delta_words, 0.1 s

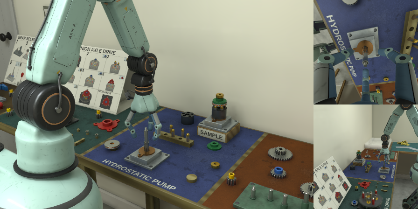R -53 552 1094, 1 100 1, 97 -1 23, 68, tips 0 -42 147, 36 21 147, -36 21 147. Base. Camera 657, -1 38 93, 100 3 0

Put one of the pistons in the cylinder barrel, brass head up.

R right 4 up 39 away 4 tipaway 0 close 15t500512500i489494500m511494500 B500500500
